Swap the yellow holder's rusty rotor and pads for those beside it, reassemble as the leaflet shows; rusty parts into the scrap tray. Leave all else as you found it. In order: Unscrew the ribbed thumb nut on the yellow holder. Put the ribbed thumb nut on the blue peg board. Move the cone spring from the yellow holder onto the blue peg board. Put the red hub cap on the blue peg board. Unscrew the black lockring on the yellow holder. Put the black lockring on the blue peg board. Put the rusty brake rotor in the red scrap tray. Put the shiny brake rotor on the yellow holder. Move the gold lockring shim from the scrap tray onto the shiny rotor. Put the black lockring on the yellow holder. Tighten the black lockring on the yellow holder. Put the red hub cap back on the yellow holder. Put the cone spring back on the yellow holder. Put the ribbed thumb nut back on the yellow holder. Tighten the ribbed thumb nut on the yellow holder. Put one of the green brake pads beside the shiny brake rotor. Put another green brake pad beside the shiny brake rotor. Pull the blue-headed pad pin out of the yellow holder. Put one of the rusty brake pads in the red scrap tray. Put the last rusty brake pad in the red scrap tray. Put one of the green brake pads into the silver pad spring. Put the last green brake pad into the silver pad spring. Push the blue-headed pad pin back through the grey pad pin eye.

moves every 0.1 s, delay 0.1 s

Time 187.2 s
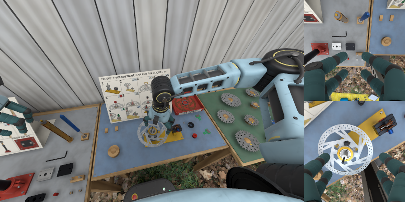C549 R513611312500600500593500463081t519452631i519549631m481549631r481451631e588540308 L400573291500600500598500520023t519520631i519480631m481480631r481520631e376540221

R556500517500483499500t500511500i500488500m500488500r500512500
R557500517500483499500t500502500i500499500m500498500r500501500
R557500517500483499500t500508499i500487499m500487499r500513499
R557500518500483499500t500504500i500496500m500495500r500504500
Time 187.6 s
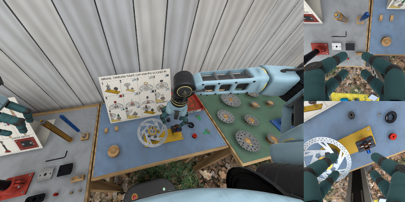C549 R530610317499600500598501481057t519464631i519536631m481537631r481464631e604542299 L400573291500600500598500520023t519520631i519480631m481480631r481520631e376540221

R557501518500483499500t500509499i500486498m500486498r500514498
R556503517500483499500t500520495i500471491m500471491r500529491
R555507517501483499500t500499500i500501500m500501500r500498500
R551514515501485499500t500495501
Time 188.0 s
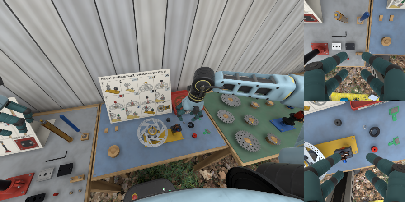C549 R548611323499600500600501500035t519473630i519524629m481524630r481476629e615546287 L400573291500600500598500520023t519520631i519480631m481480631r481520631e376540221

R544523513500487499500
R535532510500489499500i500509502
R525540507500492499500
R516544504
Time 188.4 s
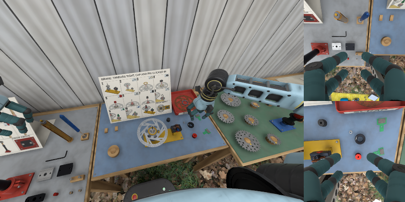C549 R563617328499600499599501516045t519469631i519530631m481530631r481469631e620550279 L400573291500600500598500520023t519520631i519480631m481480631r481520631e376540222

R508546502e496504507 Le500500501
R503546500501499500500e495503511
R501546499
R500544499
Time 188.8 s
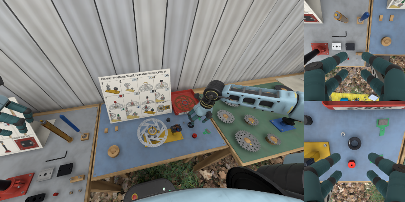C549 R567632329500600499598500520047t519468631i519532631m481531631r481468631e619552280 L400573291500600500598500520023t519520631i519480631m481480631r481520631e376540222

R500542498
R501533499
R500520499
hold
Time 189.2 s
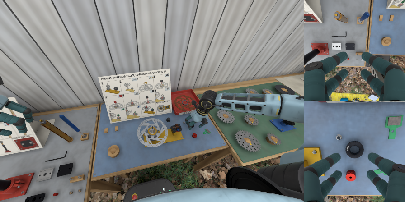C549 R567645329500600499598500520047t519468631i519532631m481531631r481468631e617554284 L400573291500600500598500520023t519520631i519480631m481480631r481520631e376540222

hold
hold
hold
R501506499
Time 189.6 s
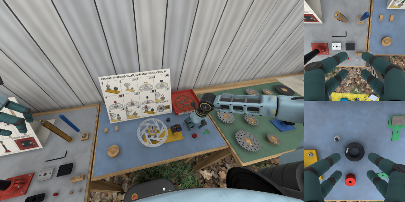C549 R567647329500600500598500520047t519468631i519532631m481531631r481468631e616554285 L400573291500600500598500520023t519520631i519480631m481480631r481520631e376540222

R501512499
R501514499
R500512499
R500508499
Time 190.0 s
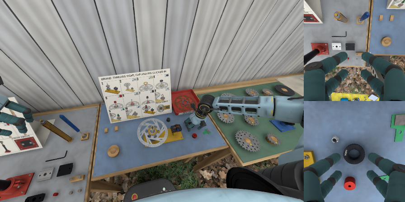C549 R567651329500600500598500520047t519468631i519532631m481531631r481468631e616555286 L400573291500600500598500520023t519520631i519480631m481480631r481520631e376540222

hold
hold
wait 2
Rt500505500i500495500m500495500r500510500
hold
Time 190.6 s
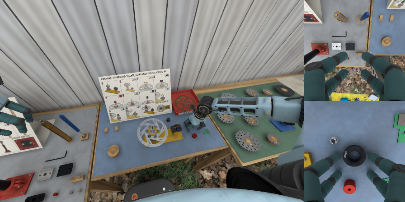C549 R567652329500600500598500520047t519468631i519532631m481531631r481468631e615555287 L400573291500600500598500520023t519520631i519480631m481480631r481520631e376540222

Rt500505500i500495500r500505500
Rt500505500i500494500m500495500r500505500
Rt500505500i500494500m500495500
Rt500502500i500499500m500495500
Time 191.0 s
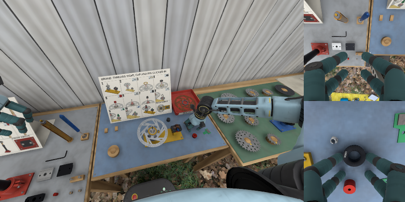C549 R567652329500600500598500520037t519474631i519527631m481527631r481475631e615555287 L400573291500600500598500520023t519520631i519480631m481480631r481520631e376540222

Rt500510497i500484495m500486496r500514496
Rt500520493i500469487m500473489r500527488
R500498499t500523490i500463482m500469485r500531484
R500496499t500519493i500469486m500482491r500518491
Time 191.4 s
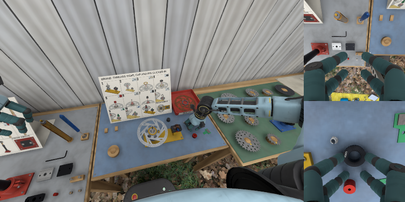C549 R567652329500600500598500520033t519476631i519525631m481514628r481487628e615555287 L400573291500600500598500520023t519520631i519480631m481480631r481520631e376540222

R500492499t500517495i500472490m500494498r500506498
R500490499t500513497i500477493m500499500r500501501
R500490499t500511497i500481494m500502501r500499501
R500493499t500509498i500484496m500504502r500496502
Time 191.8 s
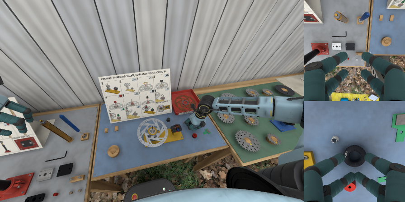C549 R567650329500600500598500520032t519477630i519525631m481507626r481495625e616555286 L400573291500600500598500520023t519520631i519480631m481480631r481520631e376540222

Rt500507499i500487497m500507503r500493503
Rt500506499i500490498m500508503r500492503
Rt500505499i500491498m500508502r500492503
Rt500504499i500493498m500506502r500494502
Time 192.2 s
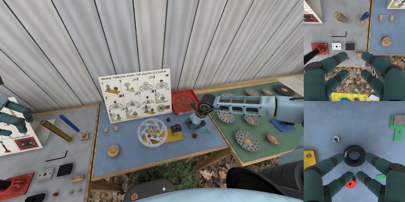C549 R567649329500600500598500520033t519476631i519525631m481513628r481489628e616555285 L400573291500600500598500520023t519520631i519480631m481480631r481520631e376540222

R501495499t500505499i500492498m500504501
R501475500t500507499i500489497m500499500r500501500
R498452499500497500500t500509498i500485496m500495498r500505498
R487437497500485500500i500484496m500494498r500506498
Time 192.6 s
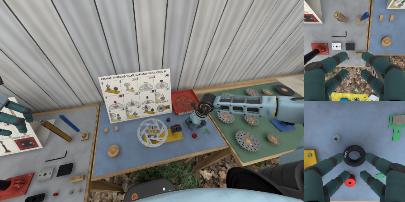C549 R567647329500600500598500520034t519476631i519525632m481518630r481484630e617554284 L400573291500600500598500520023t519520631i519480631m481480631r481520631e376540221

R474435493500469500500i500486497m500496499r500504499
R461447490500453500500t500507498i500488497m500501500r500499500e492485513 Le500500501
R452462489500442499500t500506499i500490498m500504501r500496501e483484525
R448473488499436499500t500505499i500492498m500505502r500495502
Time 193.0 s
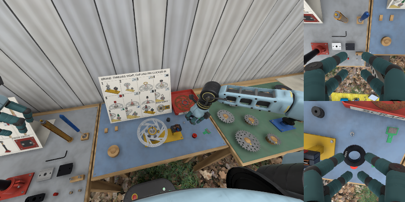C549 R560628328499600501589500545033t519476631i519525632m481513628r481489628e618551282 L400573291500600500598500520023t519520631i519480631m481480631r481520631e376540222

R446479487499433499500t500504499i500493498m500505501r500495501
R446481487499433500500m500504501r500496501
R445482487500433501500t500504499
R445483487499433501500t500506499i500489498m500498500r500502500e462486533
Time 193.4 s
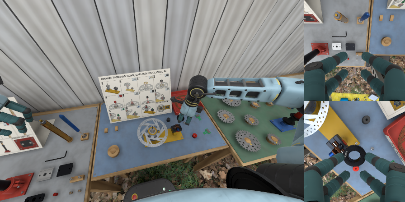C549 R544620324501600500537499593034t519476631i519526632m481518630r481483630e610546292 L400573291500600500598500520023t519520631i519480631m481480631r481520631e376540222

R445483487500433501500t500510498i500484496m500493498r500507498e460486531
R445482487500433500500t500512497i500481495m500490497r500510497e455487530
R445482486500433501500t500511497i500483495m500493497r500507497e453490527
R445483486499432501500t500508498i500487497m500499500r500501500e453490524
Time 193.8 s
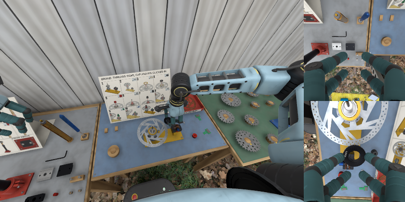C549 R526614321501600500464500593033t519476631i519525632m481514629r481488629e598542303 L400573291500600500598500520023t519520631i519480631m481480631r481520631e376540222

R448486487499435501500t500506498i500490497m500505501r500495501
R460501490500450501500t500505499i500491498m500507503r500493503
R474519493500467501500t500504499i500493498m500507502r500493502
R488531496
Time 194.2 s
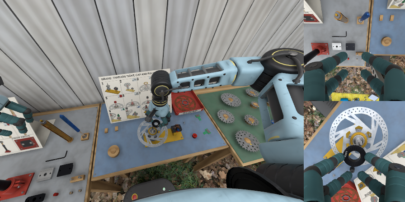C549 R509610317501600500412501548033t519476631i519525632m481515629r481487629e584540310 L400573291500600500598500520023t519520631i519480631m481480631r481520631e376540222

R496533498
R500528499t500506499i500490498m500499500r500501500
R501521499t500508498i500486497m500495499r500505499
R501512499t500509498i500484496m500493498r500507498
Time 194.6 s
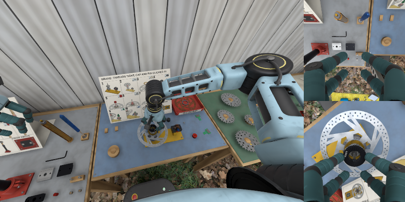C549 R506620316500600499406500535034t519476631i519526632m481519630r481483630e579544312 L400573290500600500598500520023t519520631i519480631m481480631r481520631e376540221

Ri500486496m500495498r500505498
R501502499t500507498i500488497m500499500r500500499
Rt500506499i500491498m500504501r500496501
Rt500505499i500492498m500506502r500494502
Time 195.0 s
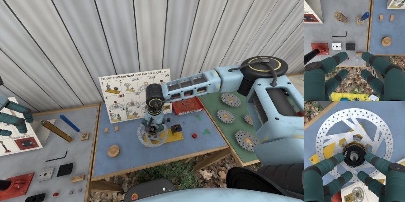C549 R506623316500600500406500535033t519476631i519525632m481513628r481489628e579546313 L400573290500600500598500520023t519520631i519480631m481480631r481520631e376540221

Rt500504499i500493498r500495502
R501501499i500494498m500505501r500496501
R502503500i500493498m500502500r500498500
R502504500t500506498i500490497m500498499r500502499
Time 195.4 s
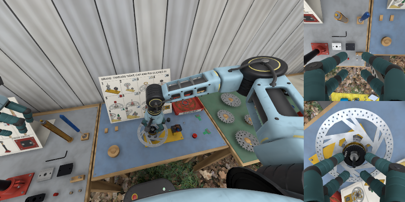C549 R506624316500600500406500535034t519475631i519525632m481519630r481483630e579546313 L400573290500600500598500520023t519520631i519480631m481480631r481520631e376540222

R502505500t500509498i500485496m500493498r500507498
R501504500t500511497i500482495m500489497r500510497
R501503500t500513497i500480494m500489497r500510497
R501502500t500511497i500482495m500494498r500506498
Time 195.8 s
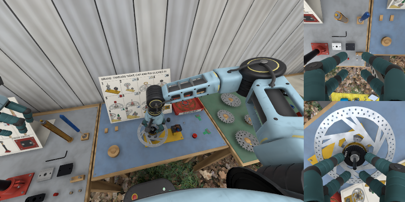C549 R506625317500600500406500535033t519476631i519525631m481514629r481487629e579547313 L400573291500600500598500520023t519520631i519480631m481480631r481520631e376540221

R501502499t500509498i500485496m500501500r500499500
Rt500507498i500488497m500506502r500494502
R501501499t500505499i500491498m500508503r500492503
Rt500504499i500492498m500508502r500492502
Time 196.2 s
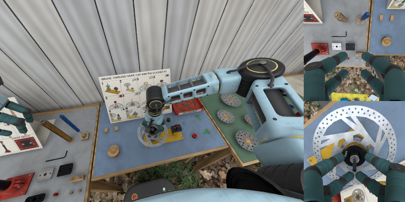C549 R506626317500600500406500535033t519476631i519525631m481511627r481491627e579547313 L400573291500600500598500520023t519520631i519480631m481480631r481520631e376540222

Ri500493499m500507502r500494502
Rm500504501
Rt500507498i500489497m500498499r500502499
R502500499500504500500t500510497i500483495m500492497r500508497
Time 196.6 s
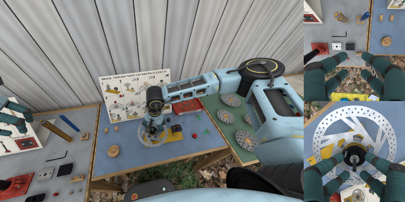C549 R506626317500600500406500535034t519475631i519525632m481519630r481483630e579547313 L400573291500600500598500520023t519520631i519480631m481480631r481520631e376540222

R504500497500523500500t500511497m500491497r500509497
R507500495500546500500i500482495e506499498
R509500492500564500500i500484495m500497499r500503499e507499498 Le500499499
R509500490500573500500t500509498i500486496m500501501r500499501e506499498
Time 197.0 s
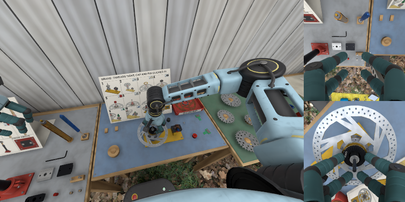C549 R507626316500600500415500553033t518476631i519525631m481511627r481490627e580547312 L400573291500600500598500520023t519520631i519480631m481480631r481520631e376540222

R507500488500576500500t500507499i500488497m500505502r500496502
R504500487500578500500t500505499i500490498m500507502r500494502
R502500486500578500500i500492498m500507502r500493502
R499500486500578500500t500504500i500493499m500506502r500494502
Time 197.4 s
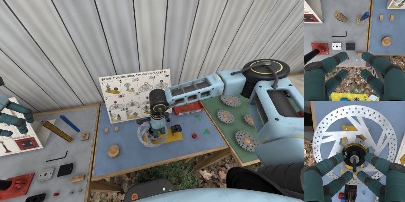C549 R509627313500600500481500598033t518476631i519525631m481514629r481488629e582548312 L400574291500600500598500520023t519520631i519480631m481480631r481520631e376540221

R496500487500577500500t500505499i500492498m500503501r500497501e494502502
R494500488500577500500t500507498i500488497m500498499r500502499
R492500490500577500500m500497499
R490500492500578500500t501506498i500489497m500498499r500502499
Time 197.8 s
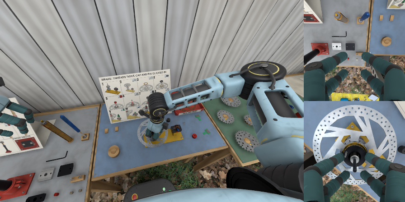C549 R508627309500600500562500579034t518476631i519526632m481518630r481484630e581549312 L400574291500600500598500520023t519520631i519480631m481480631r481520631e376540221

R489500495500578500500t501507499i500487497m500498500r500502500
R488500498500578501500m500497499r500502499e489506504
R488500500500577501500t500508498i500485496m500496499r500503499e489504503
R489500503500577501500t500504499i500492498m500503501r500497501
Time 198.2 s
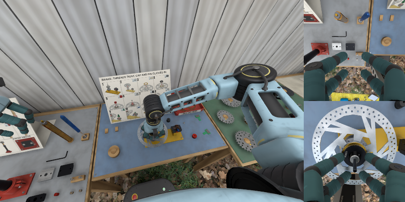C549 R504627307500600500600500504033t519476631i519525632m481515629r481487629e577552313 L400574291500600500598500520023t519520631i519480631m481480631r481520631e376540221

R490500506500577500500t500502500i500495499m500508502r500493502
R491500508500578500500i500496499r500492502
R493500510500578500500t500505499i500492498m500502500r500498500
R496500511500578500500t500508497i500486496m500494498r500505498e496503501
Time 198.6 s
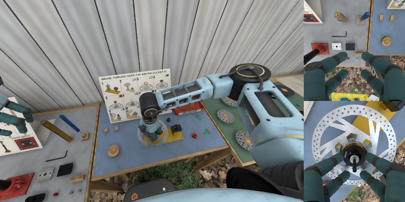C549 R500626309500600500569500427035t519475632i519526632m481520630r481483630e574552314 L400573291500600500598500520023t519520631i519480631m481480631r481520631e376540222

R499500512500577500500t500509497i500484495m500491497r500509497
R501500512500577500500t500510497i500483495m500491497r500509497
R504500511500577500500t500511498i500481495m500492498r500508498
R507500510501577501500i500482495m500496499r500504499
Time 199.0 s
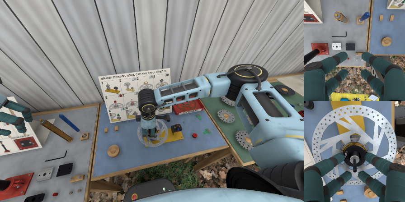C549 R499625313500600500490500401033t519476631i519525631m481513628r481488628e574553314 L400572291500600500598500520023t519520631i519480631m481480631r481520631e376539222

R509500509501577501500t500510498i500484496m500499500r500501500
R510500508500573500500t500508498i500487497m500504502r500496502
R508500505500554500500t500506498i500490497m500507502r500493502
R505500502500531500500t500505499i500491498m500508502r500492502
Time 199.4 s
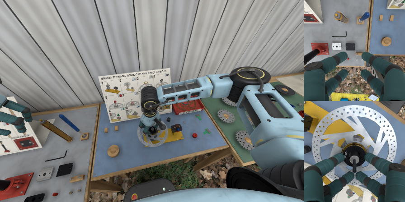C549 R501625316500600500419500442033t518476631i519525631m481510627r481492627e576554313 L400572291500600500598500520023t519520631i519480631m481480631r481520631e376539222

Rt500504499i500493499m500507502r500493502
hold
Rt500507498i500488497m500498500r500502500
Rt500510498i500485496m500494498r500506498
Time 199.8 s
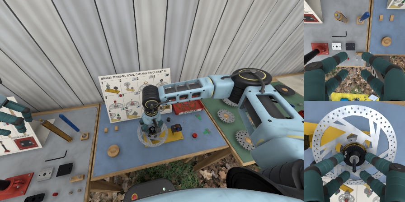C549 R502625317500600500406500465034t518475631i519525632m481518630r481484630e577555313 L400572291500600500598500520023t519520631i519480631m481480631r481520631e376539222

Rt500505499i500492498m500497499r500503499
Rt500499500i500501500m500502500r500498500
Rt500497500i500503500m500506501r500494501
Rt500495500i500505500m500508501r500492501
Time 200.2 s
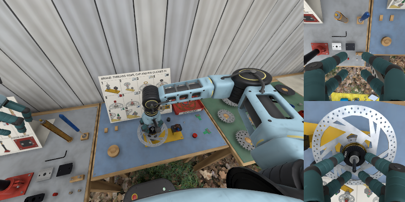C549 R502625317500600500406500465034t518475631i519525631m481515629r481487629e577555313 L400572291500600500598500520023t519520631i519480631m481480631r481520631e376539222

Rt500492500i500509500m500513501r500486501
Rt500494500i500506500m500512502r500487502
Rt500497500i500503500m500510501r500489501
hold
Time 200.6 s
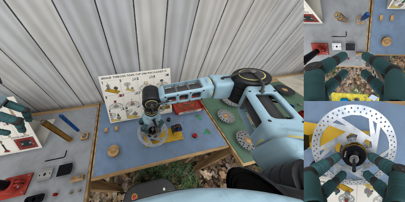C549 R502625317500600500406500465048t518468631i519532632m481526630r481475630e577555313 L400572291500600500598500520023t519520631i519480631m481480631r481520631e376539222

R500499498500488500500r500496500
R496500496500465500500e493494502
R493500494500443500500
R492500491500430500500
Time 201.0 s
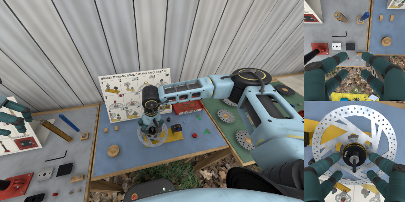C549 R502625316500600500411500454049t518467631i519533632m481532631r481469631e577555313 L400572291500600500598500520023t519520631i519480631m481480631r481520631e376539222

R493499489500425500500
R495499487500423500500
R498499487500423500500
R500500487500422500500
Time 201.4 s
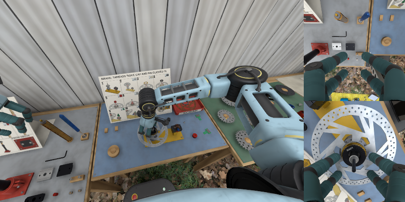C549 R499626314500600500471500404049t518467631i519533632m481532631r481468631e574554314 L400572290500600500598500520023t519520631i519480631m481480631r481520631e376540221

R503500487500422500500e500493501
R506500487500422500500
R509499488500423500500
R511499491500423500500
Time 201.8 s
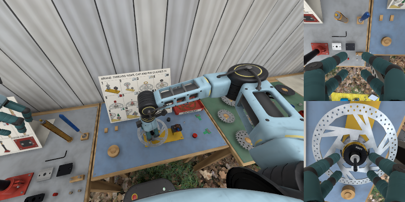C549 R499625310500600500554500416049t518467631i519533632m481532631r481468631e573551314 L400572291500600500598500520023t519520631i519480631m481480631r481520631e376539222

R512499493500423500500
R513500496500422500500e511494498
R514500498500422500500e510492497
R514500501500423500500
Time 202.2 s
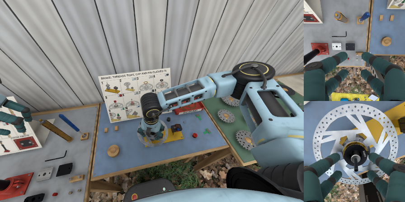C549 R503625307500600500599500486049t518467631i519533632m481532631r481468631e576550314 L400572291500600500598500520023t519520631i519480631m481480631r481520631e376539222

R513500503500423500500
R512499506500423500500
R510499509500422500500
R508500511500422500500e506495498
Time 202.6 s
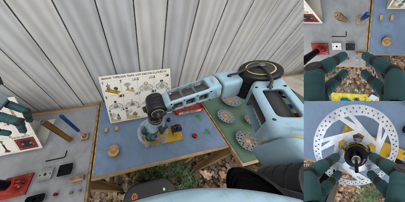C549 R507626308500600500576500565049t518467631i519533632m481532631r481468631e580549313 L400573291500600500598500520023t519520631i519480631m481480631r481520631e376540222

R506500512500422500500e501493499
R503500512500423500500e498494500
R501500510500435500500e499498500
R500500506500458500500e499499500
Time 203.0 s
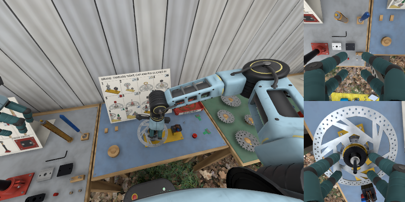C549 R508627312500600500499500600049t518467631i519533632m481532631r481468631e581547312 L400573291500600500598500520023t519520631i519480631m481480631r481520631e376540221

Re499500501
hold
hold
hold
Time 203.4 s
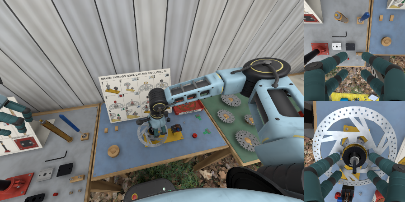C549 R508626314500600500464500593049t518467631i519533632m481532631r481468631e581547312 L400573291500600500598500520023t519520631i519480631m481480631r481520631e376540221

hold
R501499500t500506499i500494499m500494500r500506500
Rt500512499i500488499m500488500r500512500
Rt500512500i500487500
